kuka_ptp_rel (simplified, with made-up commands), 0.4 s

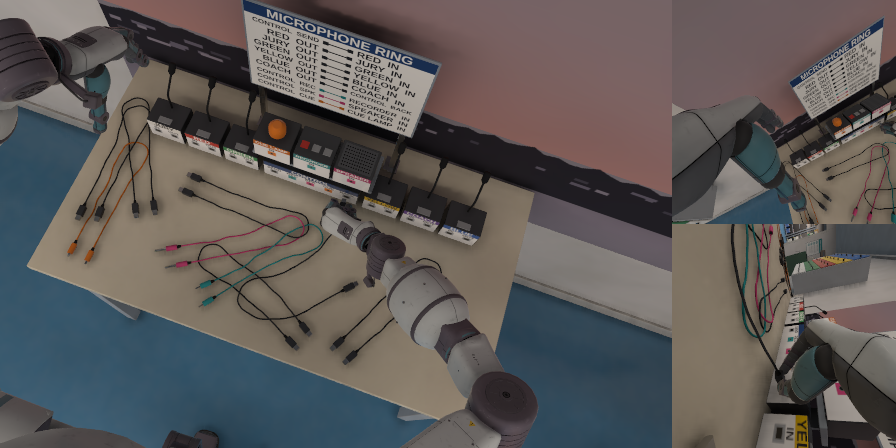R joints 80 43 -104 86 7 2 13, 782 -101 44, 71 13 -69, -3 99 15, 2, tips 17 42 152, 24 73 154, 9 56 78. L joints 92 56 -41 113 70 -105 44, 630 298 595, 0 0 -100, -100 0 0, 119, tips 22 14 152, 30 -130 154, 6 -130 154. Torso joints 546. Base. Camera 218 -181 1477, 34 5 -94, 34 -94 7

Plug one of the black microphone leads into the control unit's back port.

R: PTP_REL {A1 -4.24, A2 0.89, A3 5.45, A4 0.71, A5 -0.31, A6 -1.22, A7 -0.84}
R: GRIP(0.0)
L: PTP_REL {A1 0.07, A2 -0.04, A3 0.00, A4 0.09, A5 0.01, A6 -0.09, A7 0.09}
